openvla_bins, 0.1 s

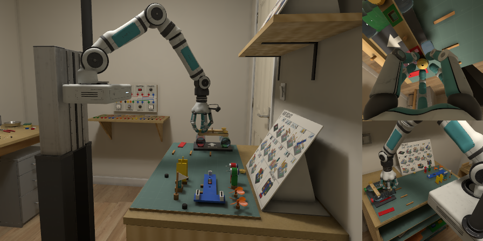R 107 49 1418, -1 99 14, -100 -1 -7, 33, tips 0 -25 146, 23 -8 147, 15 20 146, -15 20 147, -23 -8 146. Base. Camera 1245, 1 -99 -15

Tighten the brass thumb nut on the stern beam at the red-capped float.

128 128 128 128 127 128 54 128 128 128 128 128 128 128 128 128 128 128 128 128 128 128 128 128 128
